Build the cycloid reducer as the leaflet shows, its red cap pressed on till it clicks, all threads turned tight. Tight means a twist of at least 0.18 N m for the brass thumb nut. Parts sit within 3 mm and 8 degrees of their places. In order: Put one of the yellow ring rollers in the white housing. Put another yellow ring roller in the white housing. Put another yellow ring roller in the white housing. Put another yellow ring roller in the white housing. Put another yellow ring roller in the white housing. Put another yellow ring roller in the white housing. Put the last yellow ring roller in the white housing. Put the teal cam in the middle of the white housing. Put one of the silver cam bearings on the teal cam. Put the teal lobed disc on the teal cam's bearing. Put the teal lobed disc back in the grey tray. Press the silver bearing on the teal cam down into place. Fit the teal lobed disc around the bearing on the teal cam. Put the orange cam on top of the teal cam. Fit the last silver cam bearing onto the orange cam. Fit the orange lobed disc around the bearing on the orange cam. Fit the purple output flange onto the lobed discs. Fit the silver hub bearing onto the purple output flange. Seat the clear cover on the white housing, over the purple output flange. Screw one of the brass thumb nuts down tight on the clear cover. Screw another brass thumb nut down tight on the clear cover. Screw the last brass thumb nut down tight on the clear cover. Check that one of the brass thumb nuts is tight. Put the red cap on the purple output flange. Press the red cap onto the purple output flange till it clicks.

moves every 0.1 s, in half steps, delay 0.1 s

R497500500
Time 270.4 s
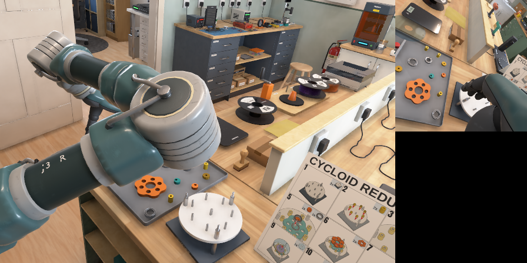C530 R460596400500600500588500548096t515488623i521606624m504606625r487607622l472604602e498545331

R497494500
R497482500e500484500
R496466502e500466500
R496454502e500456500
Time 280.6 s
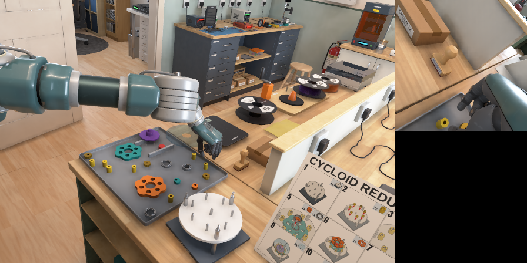C530 R525648462500600500597500475014t515526625i515567625m506544575r490540566l479539560e494565392

hold
R498514501
R498530501
R496542501
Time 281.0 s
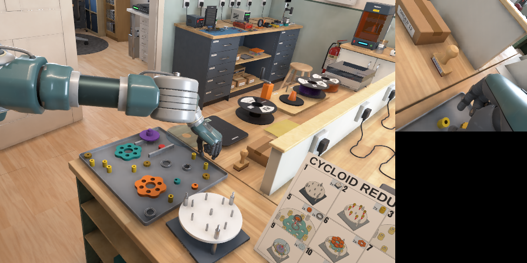C530 R525650462500600500597500475014t515526625i515567625m506544575r490540566l479539560e494565392

R498540501
R496534501498500499500
R496522501
R496510499
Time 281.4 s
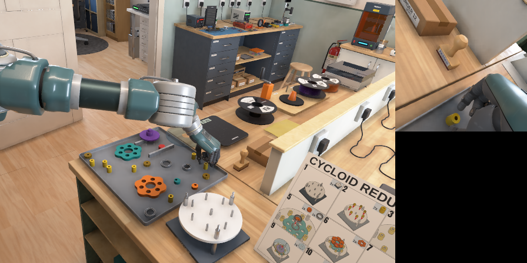C530 R525657463500600499597500475014t515526625i515567625m506544575r490540566l479539560e493570395

R498502499
hold
hold
Rt500507500i500495500
hold
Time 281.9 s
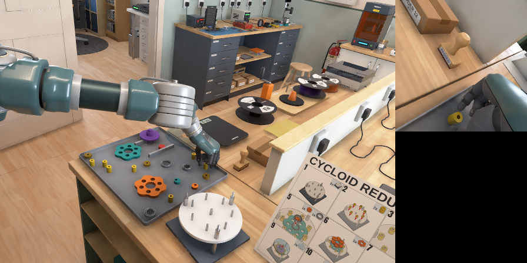C530 R525658463500600499597500475014t515526625i515567625m506544575r490540566l479539560e493571395

Rt500506500i500495500
Rt500506500i501495500
Rt500505500i501495500
Ri500497500
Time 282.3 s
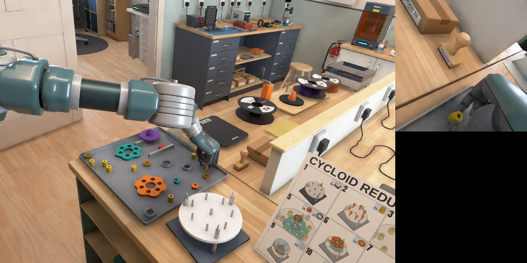C530 R525658463500600499597500475004t515534625i516562626m506544575r490540566l479539560e492571395

Rt500506498i500495498m500500499r500500499
Rt501511496i501489496m500500497r500500497l500500498
Rt501515494i502485494l501500497
Ri502486495m500500497r500500497
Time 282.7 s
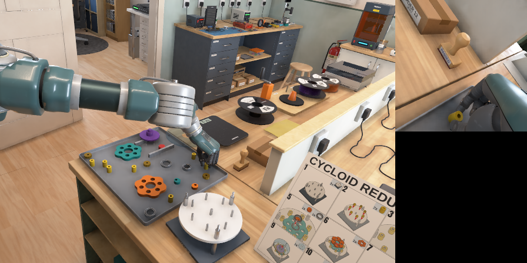C530 R525658463500600499597500475002t515535625i516560625m506544573r490540565l479539558e492571395

R498486493i502486495m500500497r500500497l501501497
R498464485t502515495m500500497r500500497
R501446463m500500497r500500497l500500498
R503444432m500500497r500500497l500500498
